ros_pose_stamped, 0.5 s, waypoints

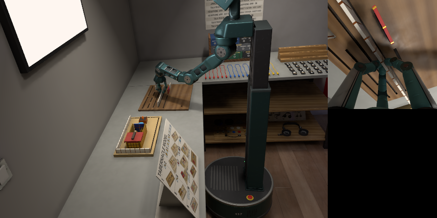R 577 -307 52, 0 0 -100, -50 87 0, 2, tips 0 -7 152, 12 7 153, -6 4 151. Base. Camera 107 1624 992, 21 -85 -48, -98 -17 -11
pose: {position: {x: 0.5774, y: -0.3074, z: 0.0523}, orientation: {x: 0.259, y: -0.966, z: 0.001, w: 0.001}}
gripper: {position: 0.0019}
thumb: {thumb_x: 0.0000, thumb_y: -0.0069, thumb_z: 0.1517}
index: {index_x: 0.0118, index_y: 0.0068, index_z: 0.1528}
middle: {middle_x: -0.0062, middle_y: 0.0036, middle_z: 0.1510}
base: {forward: 0.0000, left: 0.0000, turn_left: 0.000}

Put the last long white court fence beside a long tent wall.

pose: {position: {x: 0.5772, y: -0.3054, z: 0.0741}, orientation: {x: 0.259, y: -0.966, z: 0.001, w: 0.001}}
gripper: {position: 0.0023}
thumb: {thumb_x: 0.0000, thumb_y: 0.0060, thumb_z: 0.1441}
index: {index_x: -0.0091, index_y: -0.0052, index_z: 0.1398}
middle: {middle_x: 0.0096, middle_y: -0.0058, middle_z: 0.1399}
